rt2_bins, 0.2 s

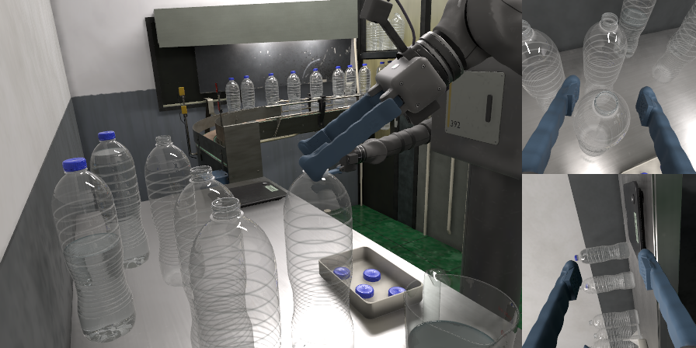R 374 -385 76, 99 16 0, 0 0 -100, 70. L 640 354 309, 77 -25 -59, -31 -95 0, 70. Camera 811 816 437, -20 -94 -29, -97 23 -8

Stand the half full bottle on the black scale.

0 128 128 128 128 128 128 111 126 128 139 128 128 128 112
